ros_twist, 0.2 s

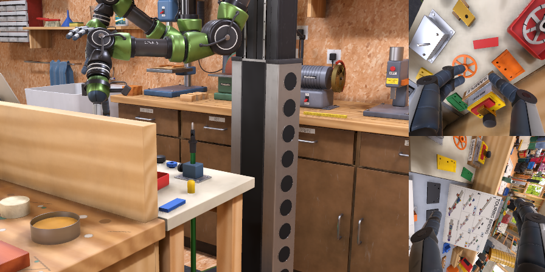R 498 -232 308, 71 34 -61, 44 47 77, 126, tips 0 -75 146, 12 74 147, -12 74 147. L 591 101 113, -3 -6 -100, 55 83 -6, 42, tips 0 30 145, 12 -29 147, -12 -29 146. Base. Camera 1148 1292 380, -59 -78 -21, -80 61 0

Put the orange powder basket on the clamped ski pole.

right_twist: {linear: {x: 0.000, y: 0.000, z: 0.000}, angular: {x: 0.00, y: 0.00, z: 0.00}}
right_gripper: {position: 0.126}
right_thumb: {thumb_x: 0.000, thumb_y: 0.000, thumb_z: 0.000}
right_index: {index_x: 0.000, index_y: 0.000, index_z: 0.000}
right_middle: {middle_x: 0.000, middle_y: 0.000, middle_z: 0.000}
left_twist: {linear: {x: 0.005, y: -0.145, z: -0.105}, angular: {x: 0.02, y: 0.01, z: -0.02}}
left_gripper: {position: 0.043}
left_thumb: {thumb_x: 0.000, thumb_y: 0.000, thumb_z: 0.000}
left_index: {index_x: 0.000, index_y: 0.000, index_z: 0.000}
left_middle: {middle_x: 0.000, middle_y: 0.000, middle_z: 0.000}
cmd_vel: {linear: {x: 0.000, y: 0.000}, angular: {z: 0.00}}
